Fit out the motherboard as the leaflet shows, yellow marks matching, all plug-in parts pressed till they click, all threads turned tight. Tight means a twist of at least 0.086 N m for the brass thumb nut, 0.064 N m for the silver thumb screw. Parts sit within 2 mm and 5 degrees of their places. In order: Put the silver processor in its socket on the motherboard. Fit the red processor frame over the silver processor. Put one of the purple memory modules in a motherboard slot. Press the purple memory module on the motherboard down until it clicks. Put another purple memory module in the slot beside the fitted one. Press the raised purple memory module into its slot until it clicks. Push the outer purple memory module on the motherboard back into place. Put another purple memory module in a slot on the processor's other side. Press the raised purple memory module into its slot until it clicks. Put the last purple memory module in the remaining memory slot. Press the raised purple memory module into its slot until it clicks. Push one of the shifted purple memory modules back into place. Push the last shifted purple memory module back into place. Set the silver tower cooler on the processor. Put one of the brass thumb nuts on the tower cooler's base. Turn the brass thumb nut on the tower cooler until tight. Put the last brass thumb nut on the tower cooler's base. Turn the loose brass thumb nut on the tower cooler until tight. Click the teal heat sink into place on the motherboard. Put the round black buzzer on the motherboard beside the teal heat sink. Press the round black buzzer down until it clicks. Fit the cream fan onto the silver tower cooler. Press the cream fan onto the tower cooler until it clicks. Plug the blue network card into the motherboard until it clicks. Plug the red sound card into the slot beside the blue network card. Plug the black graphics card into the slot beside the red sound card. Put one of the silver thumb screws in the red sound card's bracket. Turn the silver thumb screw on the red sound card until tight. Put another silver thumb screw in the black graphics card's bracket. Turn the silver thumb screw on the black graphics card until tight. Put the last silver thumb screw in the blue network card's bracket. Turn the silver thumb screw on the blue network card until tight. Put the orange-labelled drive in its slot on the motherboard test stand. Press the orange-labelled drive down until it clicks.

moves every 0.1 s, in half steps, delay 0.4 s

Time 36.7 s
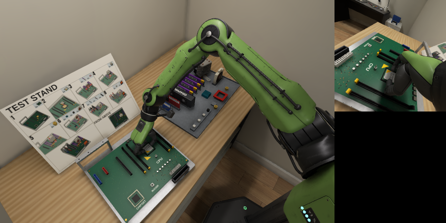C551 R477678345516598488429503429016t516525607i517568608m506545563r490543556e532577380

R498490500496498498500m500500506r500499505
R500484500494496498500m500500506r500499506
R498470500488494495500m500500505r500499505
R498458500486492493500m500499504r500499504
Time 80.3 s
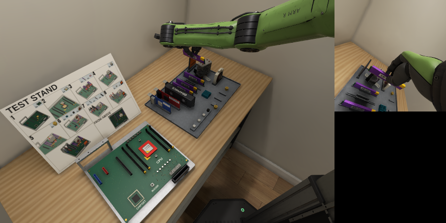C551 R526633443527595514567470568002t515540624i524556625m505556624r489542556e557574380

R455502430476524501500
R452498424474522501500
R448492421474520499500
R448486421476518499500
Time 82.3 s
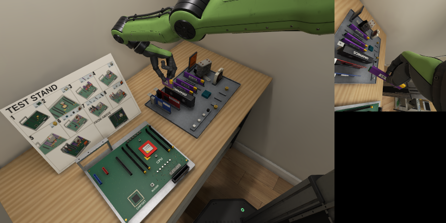C551 R495626393523585453592497538002t515539624i524556625m505556624r489543555e512553364

B486499546
B491500530
B496500514
R500500504 B499500514
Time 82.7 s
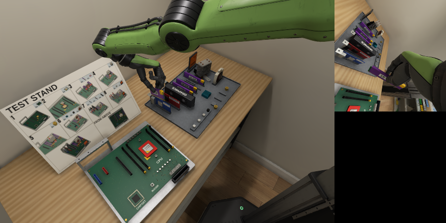C551 R484626377530585457585497552002t515539624i524556625m505556624r489543555e506553352

B498500529
B497500547
R498498494 B496500559
B496500564
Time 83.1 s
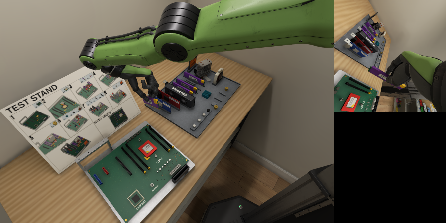C551 R480626368533585460581496559002t515539624i524556625m505556624r489543555e503554343

R500500496 B495500561
B496500551
B497500536
R500500504 B499500518
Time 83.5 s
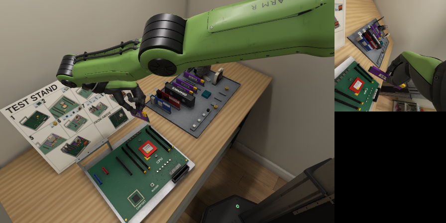C551 R469626350538585465572497570002t515539624i524556625m505556624r489543555e497553332

R500500504
R500500506
hold
R500498500
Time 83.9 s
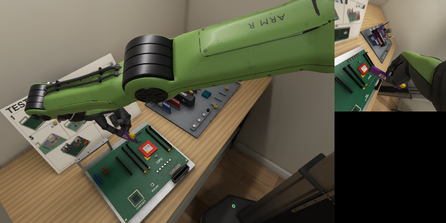C551 R462626332543585470562496579002t515539624i524556625m505556624r489543555e491554315

hold
hold
hold
hold
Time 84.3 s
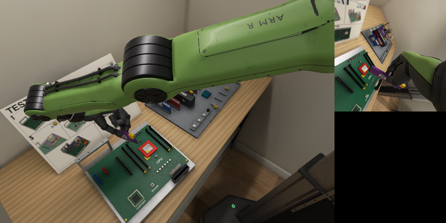C551 R462627333543585470562497579002t515539624i524556625m505556624r489543555e491553314

R500508500i497488495m500491496e500508500
R500522500e500522500
R500534500e500536500
R500536500e500538500
R500528500e500528500
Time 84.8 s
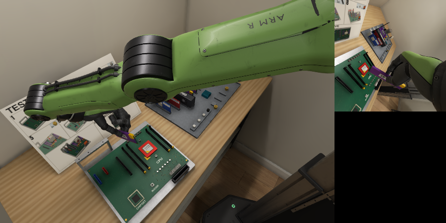C551 R462626332543585470562497579002t515539624i524556625m505556624r489543555e491553315

hold
hold
hold
hold
